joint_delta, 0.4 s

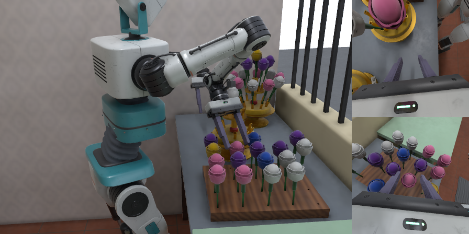R joints 115 18 -133 121 -81 91 4, 329 -266 186, -4 -67 -74, -100 5 1, 70. L joints 67 47 -71 88 97 -81 -69, 479 179 141, -11 -40 -91, -96 27 -1, 54. Torso joints 375. Base. Camera -320 -1118 704, 41 84 -36, 89 -45 -3

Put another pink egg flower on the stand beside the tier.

R440502498480450500518500 L501496499496500499500500 B500500500
